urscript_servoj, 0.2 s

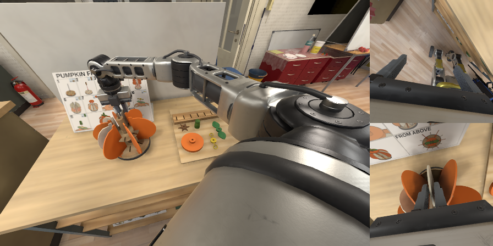R joints 85 24 -87 57 -95 88 67, 582 -190 142, 0 0 -100, -56 -83 0, 14. L joints 110 71 -80 135 -65 105 -113, 280 250 302, 0 0 -100, 0 -100 0, 110. Torso joints 453. Base. Head -48 45. Camera 95 -60 508, 47 -52 -71, -74 -67 0
servoj([1.4777, 0.4254, -1.5135, 0.9943, -1.6560, 1.5427, 1.1666]) # right
rq_move(222) # right
servoj([1.9124, 1.2409, -1.4017, 2.3493, -1.1345, 1.8332, -1.9650]) # left
rq_move(0) # left
set_torso([0.453])
set_base([0.000, 0.000, 0.0000])
set_head([-0.8356, 0.7867])

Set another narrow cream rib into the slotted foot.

servoj([1.4926, 0.4281, -1.5094, 1.0008, -1.6506, 1.5587, 1.1696]) # right
servoj([1.9125, 1.2418, -1.4015, 2.3502, -1.1343, 1.8330, -1.9651]) # left
set_base([0.000, 0.000, -0.0002])
